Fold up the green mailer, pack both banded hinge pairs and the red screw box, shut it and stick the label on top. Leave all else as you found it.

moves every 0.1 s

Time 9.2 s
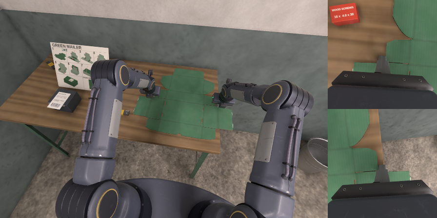C554 R581696397505595532598500482000e583587321 L482696416507592538598500482000e460584342 E510554

R492504451487499502500 L493504448483499503500
R491504454487499502500 L491504451484499503500e489491497
R491504458488499502500 L491504455485499502500e489494498
R492504466490499502500 L493504465488499502500e493498499
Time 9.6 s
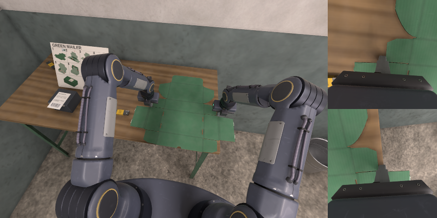C554 R578696383503598519599500483000e585581318 L479696399503598521599500483000e456578340 E510554

R495502474492499501500 L495503473491500502500e496499500
R499496484 L495496485494500501500e495498499
R501487493497502502540 L497488495497500500540
R495474492500511506540 L510476496498500500540
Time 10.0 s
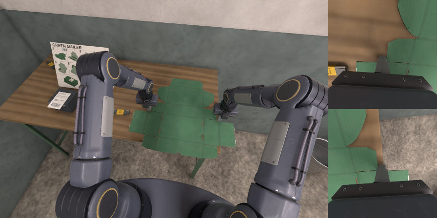C554 R578694375502599511599500483000e586578316 L477694391502599511599500484000e454576339 E510554

R486466482502521510540 L525470488497500501540
R475471470502526513540 L540478480497500501540
R469483462502527514540 L548493476497500500540
R466490460502527513540 L552501475497500500540
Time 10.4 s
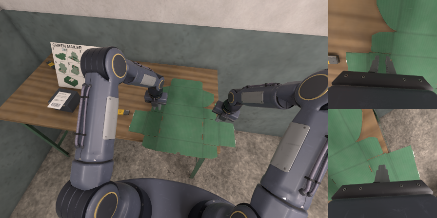C554 R568683364489598515585518450000e587565306 L493686385501600507599500484026e463570335 E510554

R466490460502527513540 L552501475497500501540
R465490459502526513540 L551501474497500501540
R465491459502526513540 L551500474498500500535
R464491458502527514540 L552500474498500500500
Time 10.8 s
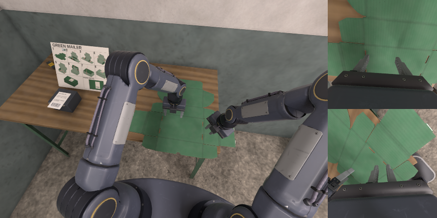C554 R553679346478594525554533423029e583555299 L515687374500600503599500484083e478571332 E510554

R464492459502527514540 L548501476497500500500
R465498459502526513540 L530501485
R469508462502526513527 L510500495
R478526470502527513500e503537539
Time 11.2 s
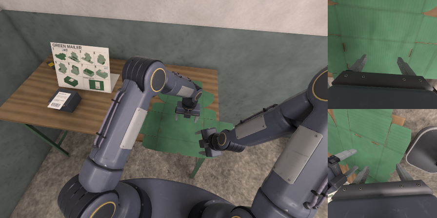C554 R539679329473588538512542410085e579553299 L529687368500600500599500484090e487574330 E510554

R490539483502525512500e511559550
R496529491502516508500e511548535
R499510498e507519511
Re502502501
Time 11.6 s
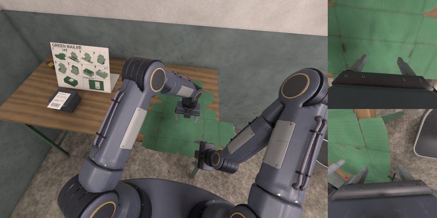C554 R537690324473584546485544411085e582570313 L529687368500600500599500484090e487574330 E510554

hold
hold
hold
hold
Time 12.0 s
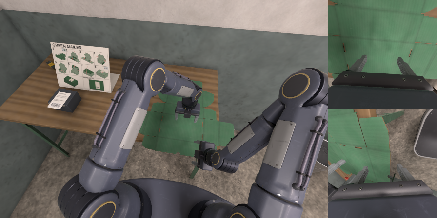C554 R537690325473584546486544411085e582570313 L529687368500600500599500484090e487574330 E510554

L498500500
hold
hold
hold
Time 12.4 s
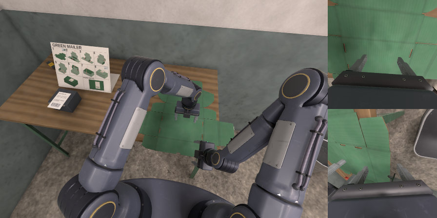C554 R537690325473584547486544411085e582570313 L529687368500600500599500484090e487574330 E510554

R500510506504500499500 L500512499
R501520512508500499500 L499524500
R502519516510500499500 L499525501
R502510516510500498490 L500516500
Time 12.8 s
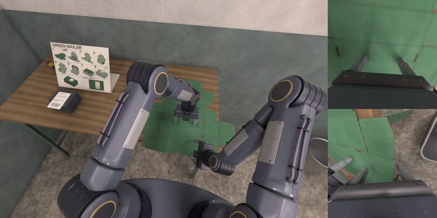C554 R537697330474579556486554417085e583581318 L529696368500600500599500484090e489579332 E510554

R501499510507500498500 L499508498
R500490505503500499470
R500487502
R500486504501500500460
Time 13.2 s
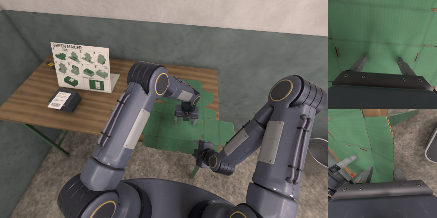C554 R538694332475577558487557419057e583580319 L529696369500600501599500484090e489580333 E510554

R501487508
R501486512501501500460
R501491509500501500468
R500495505
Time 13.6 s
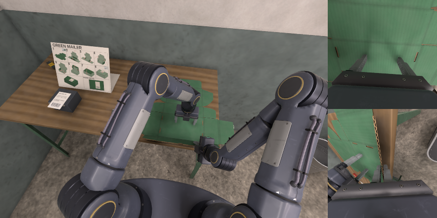C554 R538689336475576560487558420004e583574315 L529696370500600501599500484089e489580333 E510554

hold
hold
hold
R499501500487500503500 L481489497499500498460
R500500503476500505500 L463475498499500497460
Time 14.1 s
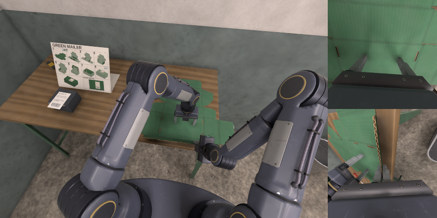C554 R538689336475577559487558419003e583571313 L528696369500600501599500484089e487578333 E510554

R500500505471500505500 L450472499499500496460
R501501505470501505500 L445481495499500496460
R501502505470501505500 L443487493499500496460
R501503503472501505500 L443490492499500496460
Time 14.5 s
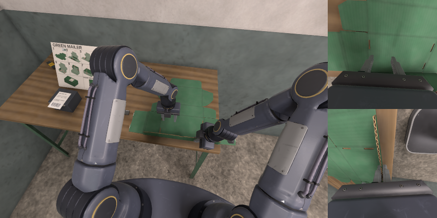C554 R539687340469593521485517403003e581561307 L504686367507600499599493484048e467566332 E510554

R500503500482501503500 L442493491499500496460
R499504497492502502500 L442496490499500496467e447491495
L443498486499500497500e448494492
L448500481499500497500e454495489
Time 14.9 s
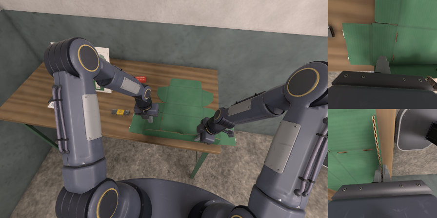C554 R539687340467594507485502401003e579561308 L480684363513599498598487484000e445561329 E510554

L459503468499500496500e464493486
L478504457500500496500e477492487
L511505463500500497500e500496496
L535505478499500497500e518502506
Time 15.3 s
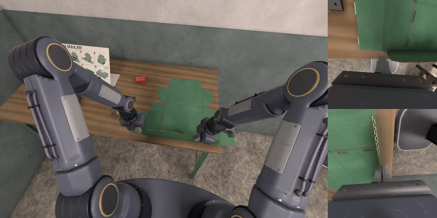C554 R540687341467594508484502401003e579561308 L471686348519598498597481484000e436558324 E510554

R500504496 L531504505499500498500e517508512
L515502526e506512512
L517502531e508514514
L526502526e517513513
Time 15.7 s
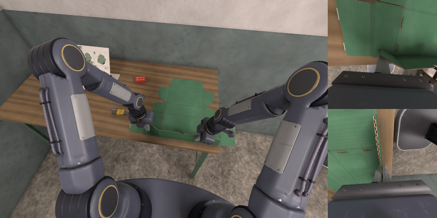C554 R540687340467594507484502401003e579561308 L481687355521598497597479485000e440562329 E510554

L534502519e525511512
L537501513e527509510
L536500501e527503505
L534499488e527498500
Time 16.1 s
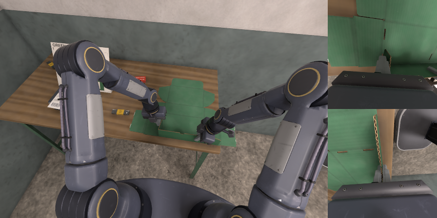C554 R540687340466594507484502401003e579561308 L495687360520598497597480485000e451565332 E510554

L527498475e524493495
L520498470e520491493
L511498478e511494495
Le504498498
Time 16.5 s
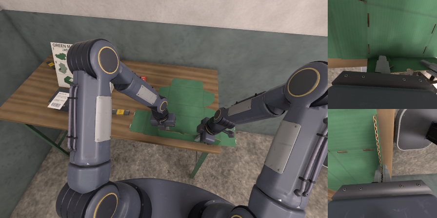C554 R539687340467594507484502401003e579561308 L504687351520598497597480484000e459562330 E510554

hold
R499504497498500500500
hold
hold
L503487514501501498540
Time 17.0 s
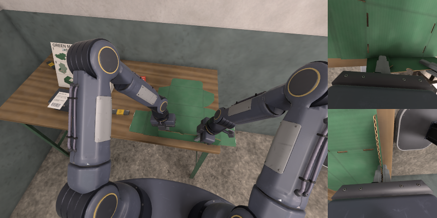C554 R539687340466594507484502401003e579561308 L505687350520598497597479485000e459562330 E510554

R499504495 L507474528502501496540
R497504486 L507469535504500493540
R495504474 L503470535506500490540
R493504462 L487479529507501489540
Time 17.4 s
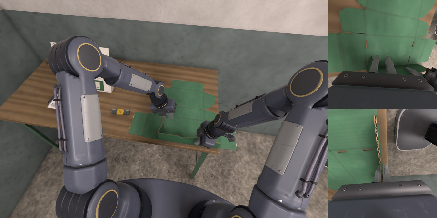C554 R538687334467594508484503401003e579560307 L506674365532595503593470482026e450560328 E510554

R492504457498500501500 L471490521506501490540
R492506457503500500500 L461499514506501490540
R493509460508500499500 L458505510506501490527
R496512471513500498500e508517512 L460513507506501491500
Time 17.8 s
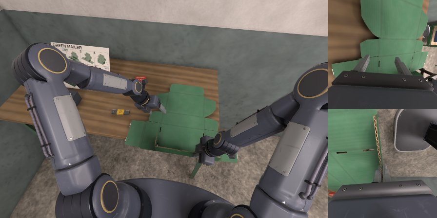C554 R536689319468593517484513402003e582560306 L490674372545589511588458477074e429565327 E510554

R498512483515500498500e504523518 L467520507505500492500
R498507492510500499500e501517514 L481532503503500495500
Re501508506 L495538500501501497490
L512525496498503490500
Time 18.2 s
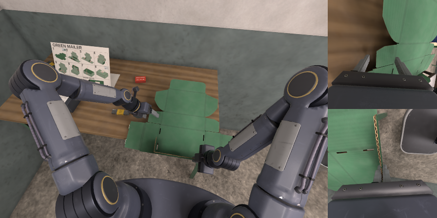C554 R536691316470591529484525405003e582566310 L483686373551585514585453475074e415578329 E510554

R500501499498500500500 L519505495496504483500
R500499500495500501500 L512490496494502489500
R500497500491500502500 L506485497492500499500
R501496501489500502500 L507485498490500506500
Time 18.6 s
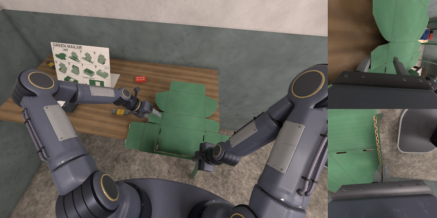C554 R536690316469593521484517403003e582563308 L489684372562579504577440478065e409587329 E510554

R501495501488500502500 L510488499488501509500
R501495502488499502500 L514492500488501512500
R500495502489499502500 L518494500488502515500
L525493498490503518500
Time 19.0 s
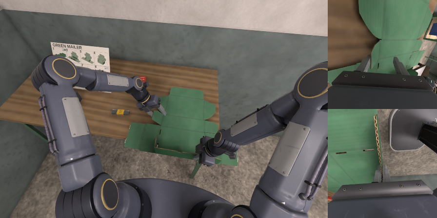C554 R536688317467594507484501401003e581559305 L495681372546588487587453486065e426579334 E510554

R500500499 L530493495494503520500
L533497492496502522500
L533504492497502522500
L531513492497502521500
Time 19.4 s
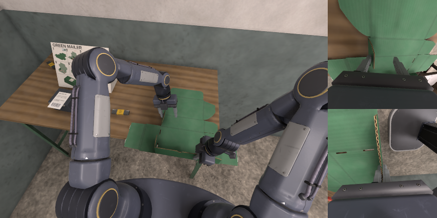C554 R536688317467594507484501401003e580559305 L508681369516597480597481485065e453574338 E510554

L528519492498501519500
L525526492498501515500
R500501499499500501500 L520528494498500510500
L511520496
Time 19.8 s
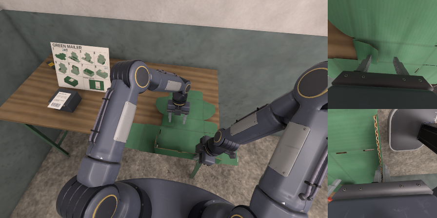C554 R536688317467594506484501401003e580559305 L518692367496597476599500485065e475583339 E510554

L504507498500500501500
R499501499 L500500499
hold
hold
L489492504495500500500
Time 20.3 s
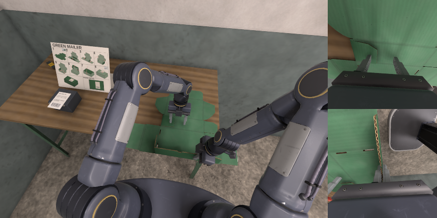C554 R536688317466594506484501401003e581559305 L518693367496597476599500485065e477585340 E510554

L478484509491500501469
R499501499499500500500 L473481512490500501500
L473482511490501501500
L471486510489501502500
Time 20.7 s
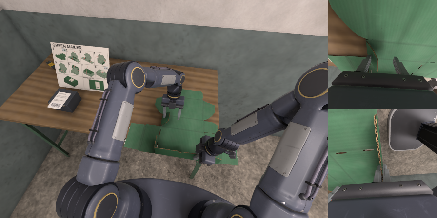C554 R536688317466594506484501401003e581559305 L508686371495593463599500484064e471587342 E510554

L470493509489500502500
L475506507490500502500
L481515504491500502500
L489513501494501502460
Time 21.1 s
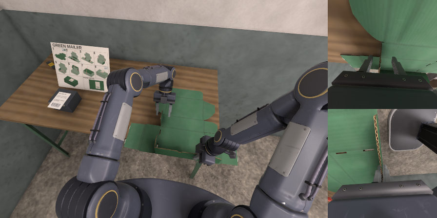C554 R536688317466594506484501401003e581559305 L498687375492586449599500484048e468597345 E510554

L496504500498500501460
L500499499500500500466
L500499499
hold
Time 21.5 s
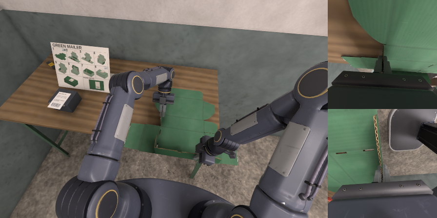C554 R536688317466594506484501401003e581559305 L497688375492585448599500484002e469599346 E510554

L499499500501500499500
R500501501 L498497501505500492500
R501501505 L496495503511501485500e465472498
R501501508 L494493504516503478500
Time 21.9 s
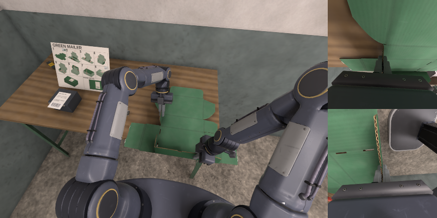C554 R536688318466594506484501401003e581559305 L496687375501589454598490483002e462593345 E510554

R502501510 L494492505518505475500
R503501512 L494493505520506475500
R503501513 L495493504523508476500
R503502514 L496493503526509480500
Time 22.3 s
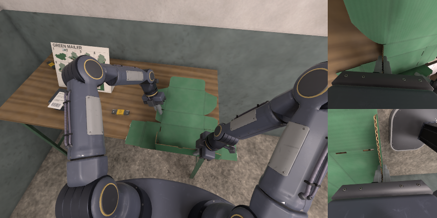C554 R536688322466594506485500401003e581559305 L494685377528593476589465472002e439582340 E510554

R503502515 L497494502528509484500
R504502516 L498495501530506489500
R503502516 L499496500530502495500
R503503515 L502497499530497500500
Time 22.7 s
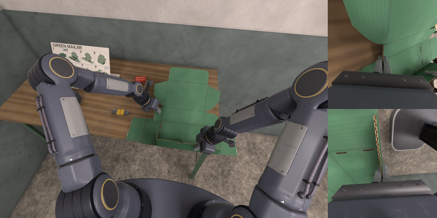C554 R538687329466594504485499401003e581560306 L494683378547587516579467448002e426575333 E510554

R504503514 L505499497529492502500
R504503514 L507499496527487502500e573473500
R503503514 L507501497526484503500e580490505
R502503514 L506503497524481503500
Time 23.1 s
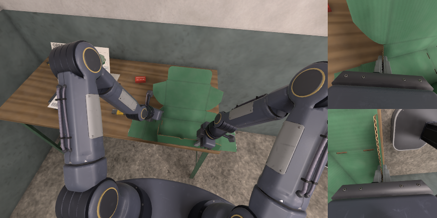C554 R539687334466594503485498401003e580561307 L495682378540575552587486453002e451565333 E510554

R501503513 L505504498522480502500
R501503512 L505505498518482500500
R501503510 L505505499516484499500
R500503507 L503505499509490499500
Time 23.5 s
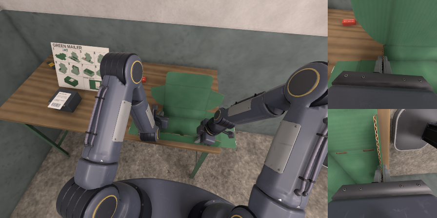C554 R539687339466594504485499401003e579562308 L497683377517552584598500480002e474576337 E510554

R500502504 L502503499503496500500
hold
hold
R500502502501501500521
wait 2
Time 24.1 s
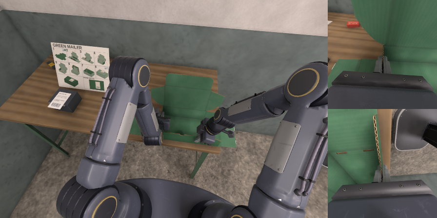C554 R539687339466594504485499401003e579562308 L497683377514549586599500484002e476578337 E510554

hold
hold
R499500499501501500500
hold
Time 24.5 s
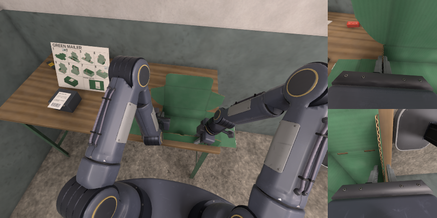C554 R539688339466594505484500401024e579562308 L497683377514549586599500484002e476578337 E510554

hold
R500497499
R505479497501501500500
R512459495503501501500
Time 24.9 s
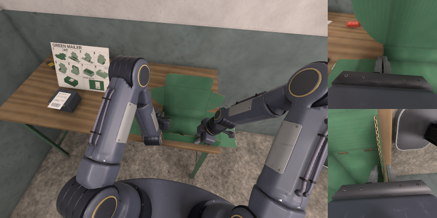C554 R540685339466594506484500401024e579560306 L497683377514549586599500484002e476578337 E510554

R523455499508503502500
R533464506513506502476
R541483516516507503500
R546498523516507503500
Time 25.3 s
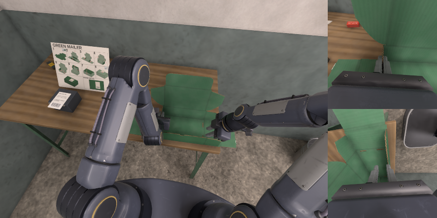C554 R553670342464590524476517404016e592552289 L497683377514550586599500484002e476578337 E510554

R549506527516507503500
R549508530517507503500
R542512535517507504500
R535516542517508504500
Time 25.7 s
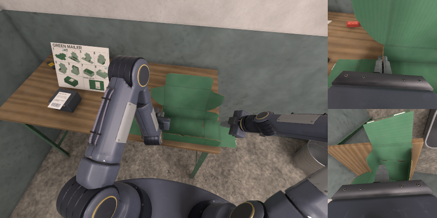C554 R571673353464581546467535412000e614567282 L497683377514550586599500484002e476578337 E510554

R527518546514507503500
R522519547511505502500
R512519547507503501500
R499517542
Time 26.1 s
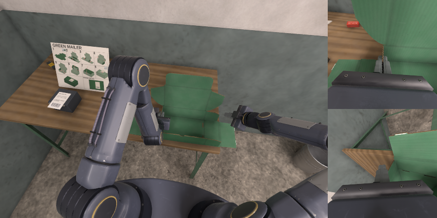C554 R582681373465570563458548423000e624588285 L497683377514550586599500484002e476578337 E510554

R475511530
R457505512
R467502490498499499500
R490503471497498499500
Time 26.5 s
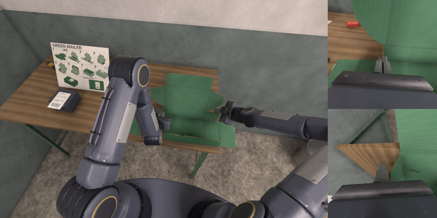C554 R571686382465570563459549423000e619590295 L497683377514550586599500484002e476578337 E510554

R498503463495498498500
R489503463493496497500
R476502469491495494500
R469501475489495491500
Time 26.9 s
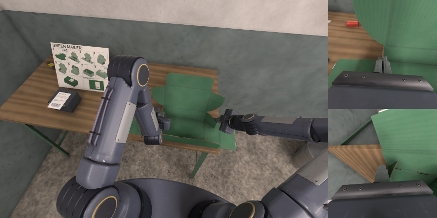C554 R566687367466577554465543417000e615581295 L497683377514550585599500483002e475577337 E510554

R465501483491496489500
R464501490494498487500
R466502498497500487500
R467502508500501488500e427484528
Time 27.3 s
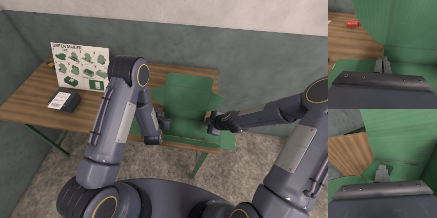C554 R554688362477586546474540412000e589568308 L497683377514550585599500483002e476577337 E510554

R472501519502501489500e428491523
R477499527502501490500e430495517
R486498521502501494500e453498509
Re481500503
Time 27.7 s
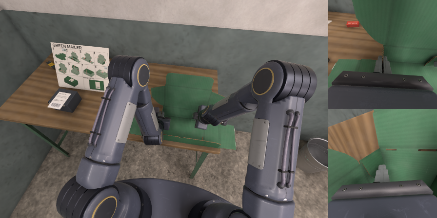C554 R543688371491587548479545413000e563565315 L497683377514550585599500483002e476577336 E510554

hold
hold
hold
R501481486498499500500
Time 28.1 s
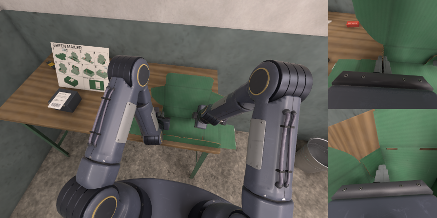C554 R543688371491587548479546414000e562565315 L497683377514550585599500483002e476577337 E510554

R503464471495499501540
R507461461491498503500
R514468457487498505500
R524480456485498505500
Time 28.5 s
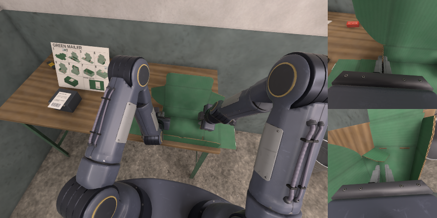C554 R547674357487592537480534408022e562550301 L497683377514550585599500483002e476577337 E510554

R530489454485497505500
R528496449485497505500
R521500445485497505500
R511507445486497505500
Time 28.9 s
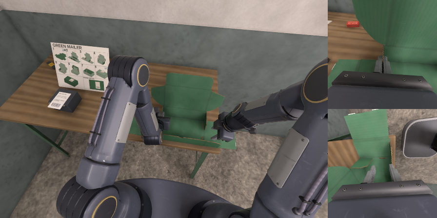C554 R558671336479596516482512402040e569544292 L497683377514550585599500483002e476577337 E510554

R505517451488497504500
R501533468492498502500
R501544488497500501511
R507533509
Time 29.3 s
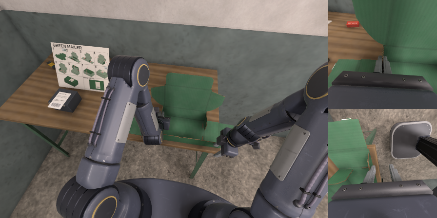C554 R559681323475597504484500401040e577552299 L497683377514550585599500483002e476577337 E510554

R510512524500500500530
R500504529
R485503528499500499507
R477501526
